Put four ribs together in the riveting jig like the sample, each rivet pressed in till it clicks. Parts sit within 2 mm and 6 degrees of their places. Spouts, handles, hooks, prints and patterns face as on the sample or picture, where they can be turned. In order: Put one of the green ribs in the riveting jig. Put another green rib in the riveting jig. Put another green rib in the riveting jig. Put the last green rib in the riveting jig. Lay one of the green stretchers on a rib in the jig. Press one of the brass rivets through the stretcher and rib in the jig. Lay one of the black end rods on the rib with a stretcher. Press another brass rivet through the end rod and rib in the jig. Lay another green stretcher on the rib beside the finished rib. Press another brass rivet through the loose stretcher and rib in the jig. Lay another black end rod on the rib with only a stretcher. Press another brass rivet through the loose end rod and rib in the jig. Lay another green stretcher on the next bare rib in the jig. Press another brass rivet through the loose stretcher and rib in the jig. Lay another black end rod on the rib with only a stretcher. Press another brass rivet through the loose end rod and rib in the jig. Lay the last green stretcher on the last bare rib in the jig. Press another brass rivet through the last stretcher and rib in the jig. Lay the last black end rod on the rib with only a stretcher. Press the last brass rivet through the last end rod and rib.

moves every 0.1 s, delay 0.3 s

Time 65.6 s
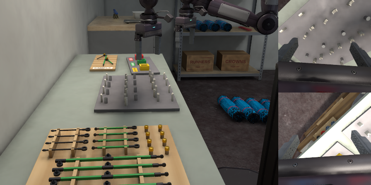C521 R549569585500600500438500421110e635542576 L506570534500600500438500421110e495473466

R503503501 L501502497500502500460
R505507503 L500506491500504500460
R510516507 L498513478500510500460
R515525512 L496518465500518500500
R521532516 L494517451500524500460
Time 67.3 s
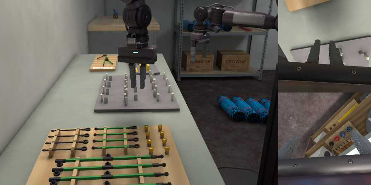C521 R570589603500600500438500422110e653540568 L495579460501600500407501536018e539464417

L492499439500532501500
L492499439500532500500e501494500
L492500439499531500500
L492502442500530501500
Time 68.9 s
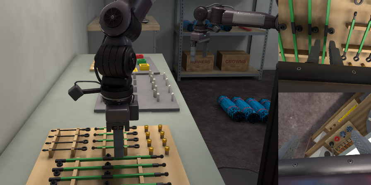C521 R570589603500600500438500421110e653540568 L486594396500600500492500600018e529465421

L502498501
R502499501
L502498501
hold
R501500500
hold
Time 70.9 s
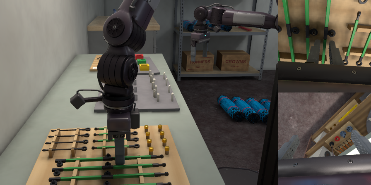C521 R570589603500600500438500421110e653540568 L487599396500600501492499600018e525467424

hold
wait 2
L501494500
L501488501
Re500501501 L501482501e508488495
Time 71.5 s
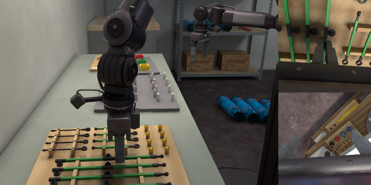C521 R570589603500600500438500421110e653540568 L487599396500600501492499600005e525467424

L501478503
L503480511
L503486523
L504493538
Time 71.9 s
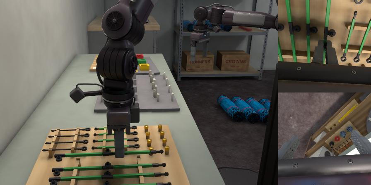C521 R570589603500600500438500422110e653540568 L487593396500600500492500600005e529462422

L504497551
L505499557
L506499559500501500500
L506499559
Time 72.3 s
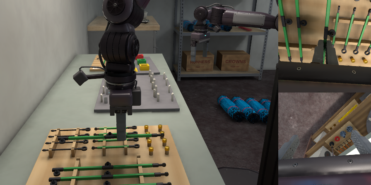C521 R570589603500600500438500421110e653540568 L488588409500600500492500600005e534458420

L506499559
L506500559e490512504
L505500559e486514507
L505499559500501500500e482515510
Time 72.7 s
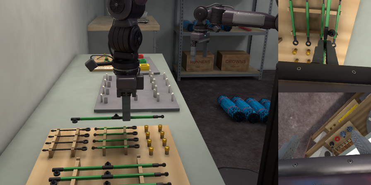C521 R570589603500600500438500422110e653540568 L490588435500600500493500600005e532458421

L506499559
L505499560
L506499559
L506499558
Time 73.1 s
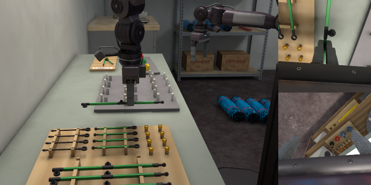C521 R570589603500600500438500421110e653540568 L491588461500600500493500600005e525465424

L506499559500501500500
L506499559
L505499559e473520538
L506499559e474518543
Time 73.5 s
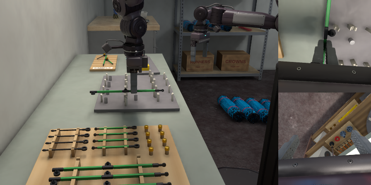C521 R570589603500600500438500421110e653540568 L493588488500600500494500600005e513474435

L506499559e477518546
L506499558500501500500e481518549
L506499559e483513553
L506499559e486509555
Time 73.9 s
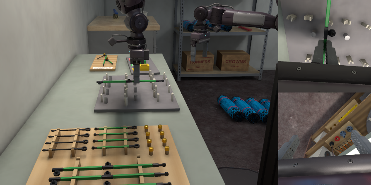C521 R570589603500600500438500421110e653540568 L495588514500600500494500600005e502482453

L506499558e492510555
L506500557501501501500e497510554
L505501554
L504504542
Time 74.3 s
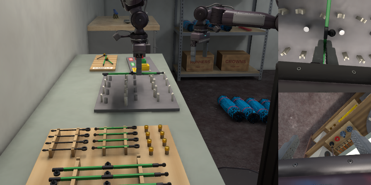C521 R570589603500600500438500421110e653540568 L497588540500600500495500600005e496488477

L504507528500500500500
L503509513
L501509504
L500506500
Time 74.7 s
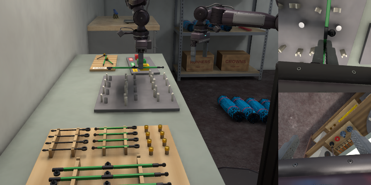C521 R570589603500600500438500421110e653540568 L498590561500600500496500600005e497491495

L500502499
hold
L501500499
hold
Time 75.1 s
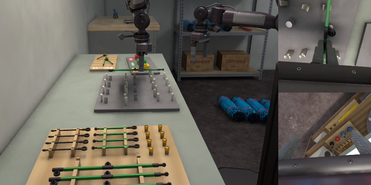C521 R570589603500600500438500421110e654540568 L499593564500600500496500600005e498493497

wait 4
L500499499
hold
hold
hold
L501501499
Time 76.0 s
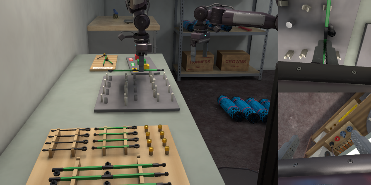C521 R570589603500600500438500421110e653540568 L498594564500600500496500600005e498493497

L501503499
L500505499
L500507500
L501507500
L501506500
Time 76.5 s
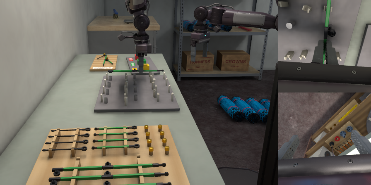C521 R570589603500600500438500421110e653540568 L498595563500600500496500600005e498493497

L501504500
L501502499
hold
hold
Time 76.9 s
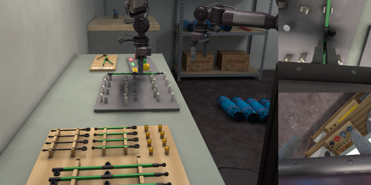C521 R570589603500600500438500421110e653540568 L498598563500600500496500600005e499495498

L501500500500500500510
L501500500500500500509
hold
hold
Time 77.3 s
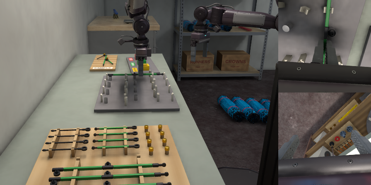C521 R570589603500600500438500421110e653540568 L498598563500600500496500600005e499495497

L501497500
L501492499
L500485499
L501480499
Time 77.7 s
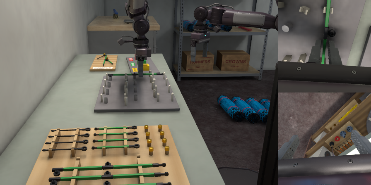C521 R570589603500600500438500421110e653540568 L498598563500600500496500600014e499495497

L501479493500500500504
L500484482
L498490468
L497496452
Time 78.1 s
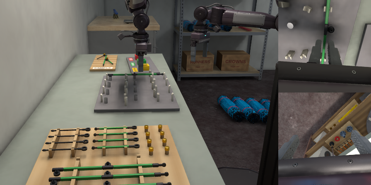C521 R570589603500600500438500421110e653540568 L498591562500600500496500600014e497491494

L497499442
L497500439500499500500
L497500438e508484449
L497499438e513483448
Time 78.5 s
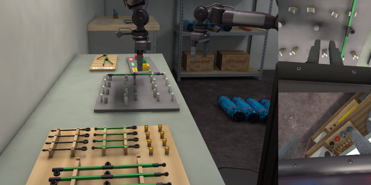C521 R570589603500600500438500421110e653540568 L497588543500600500496500600018e496488476

L497499439e518484450
L498500439
L497499439
L497499438500499500500
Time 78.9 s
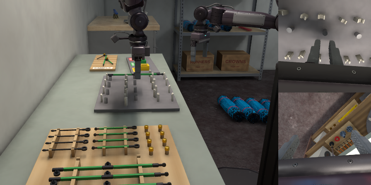C521 R570589603500600500438500421110e653540568 L495588515500600500495500600018e502481452

L497499438
L497500438
L497500439
L497499439
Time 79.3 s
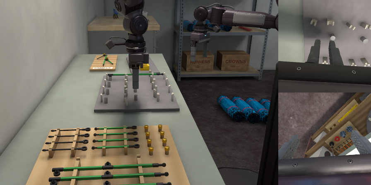C521 R570589603500600500438500421110e653539568 L494588488500600501494499600018e515472433

L497499438499499500500e525484482
L496499438e522488486
L496499439
L497499439
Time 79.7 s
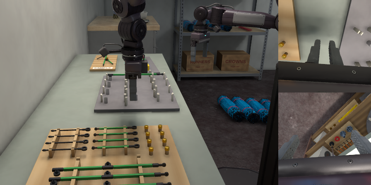C521 R570589603500600500438500421110e653540568 L492588460500600500494500600018e527464423

L498499438
L497499439500499500500
L496499439
L497499438e502501499
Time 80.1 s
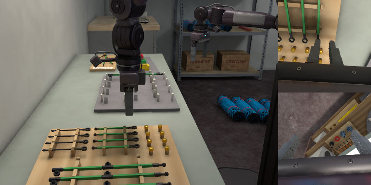C521 R570589603500600500438500421110e653540568 L490588432500600500493500600018e534459420

L497499439
L497500441
L498503450
L499507464500499501500
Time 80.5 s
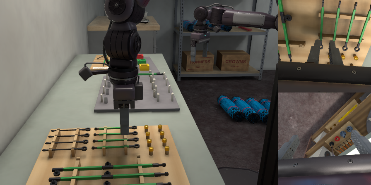C521 R570589603500600500438500421110e653540568 L488588405500600500492500600018e534459419

L499508479
L500508491
L501507498499500500500
L502504501
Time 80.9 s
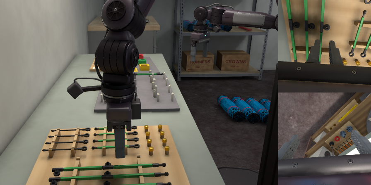C521 R570589603500600500438500421110e653540568 L487591388500600501492499600018e528464422

L502501500
hold
hold
hold
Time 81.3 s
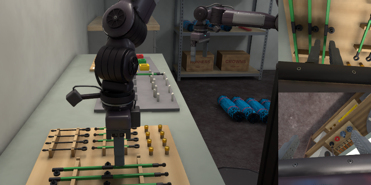C521 R570589603500600500438500422110e653540568 L487594387500600500492500600018e526466423

hold
hold
L502498502
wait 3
L501502500
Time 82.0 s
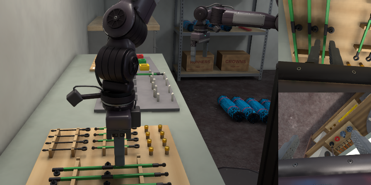C521 R570589603500600500438500421110e653540568 L488594388500600500492500600018e527465423

L501505500
L501508500
L501509500
L501507501
L501503500
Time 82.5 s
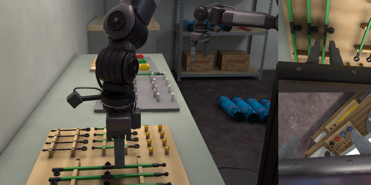C521 R570589603500600500438500421110e653540568 L487596387500600500492500600018e525467424

hold
hold
L501499501
L501499501500500500482
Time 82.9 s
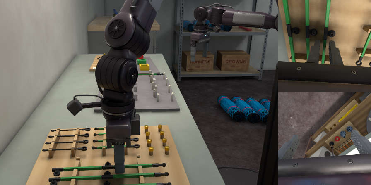C521 R570589603500600500438500421110e653540568 L487599387500600500492500600018e523470426

hold
hold
hold
hold
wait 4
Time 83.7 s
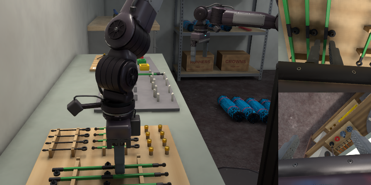C521 R570589603500600500438500421110e653540568 L487599387500600500492500600018e523470426

hold
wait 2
L502494501
L502488501
L502481500
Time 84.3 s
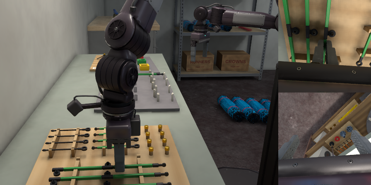C521 R570589603500600500438500421110e653540568 L487599387500600500492500600005e523470426

L502477503
L502480512
L503486523
L504493538
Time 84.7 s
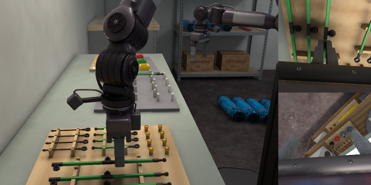C521 R570589603500600500438500421110e653540568 L487593388500600500492500600005e528464422

L505497550
L506499556
L506499558500501500500
L506499559
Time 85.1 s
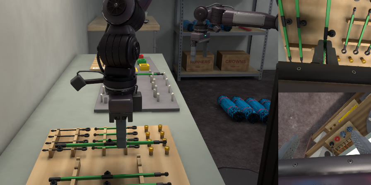C521 R570589603500600500438500421110e653540568 L488588401500600500492500600005e533458420

L506499559
L506500559
L506500559
L506499559501501500500
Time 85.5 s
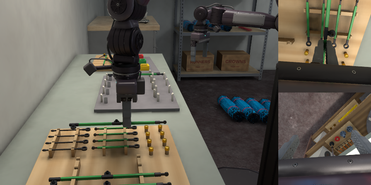C521 R570589603500600500438500422110e653540568 L490588426500600499493501600005e534457420

L506499559
L506499559
L506499559
L506499558500501500500
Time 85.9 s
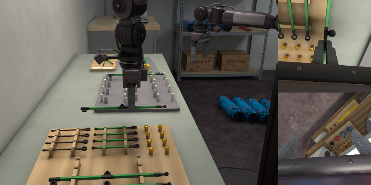C521 R570589603500600500438500422110e653540568 L492588453500600500494500600005e528462422

L506500559
L506499559
L506499559
L506499558e472521537
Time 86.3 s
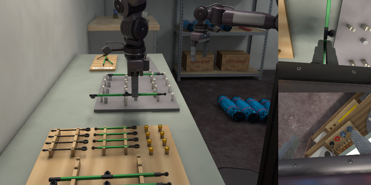C521 R570589603500600500438500421110e653540568 L494588479500600500494500600005e518470430

L506499558
L505499559500501501500
L507500558
L506500557
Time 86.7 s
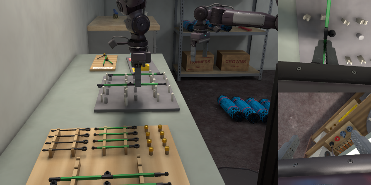C521 R570589603500600500438500421110e653540568 L496588505500600500495500600005e506480446

L506501554
L505504542
L504508528500501500500
L502509514
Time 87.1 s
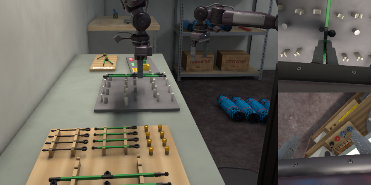C521 R570589603500600500438500421110e653540568 L498589531500600500495500600005e498488467

L501509504
L501506500
L501503499
hold
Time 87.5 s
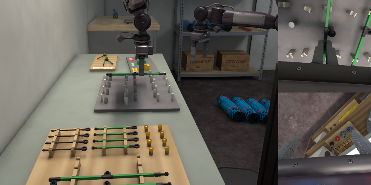C521 R570589603500600500438500421110e653540568 L499592542500600500496500600005e497492475

hold
hold
hold
hold
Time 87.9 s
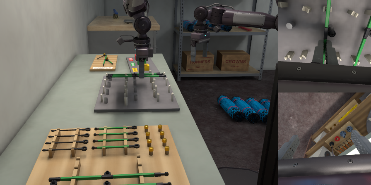C521 R570589603500600500438500421110e653540568 L499594541500600500496500600005e498492475

L500499499
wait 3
L501501500
L501503500
L502505500
L502506500
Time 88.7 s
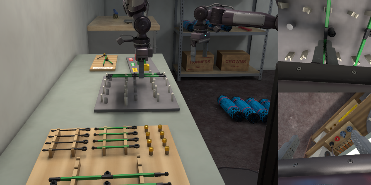C521 R570589603500600500438500421110e653540568 L499594541500600500496500600005e498492475

L502507500
L501507500e500501504
L501505500e499499504
L501502500
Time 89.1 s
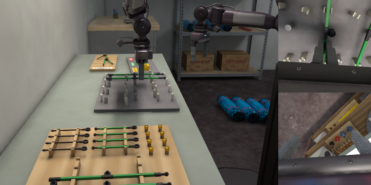C521 R570589603500600500438500421110e653540568 L499597541500600500496500600005e498494476

hold
hold
L501499500
hold
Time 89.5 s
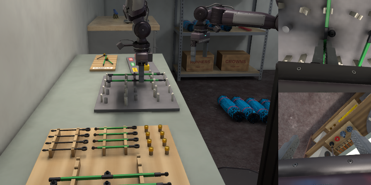C521 R570589603500600500438500421110e653540568 L499598541500600500496500600005e498493476

hold
hold
L501499500500500500510
L501499500500500500509
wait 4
L501498500
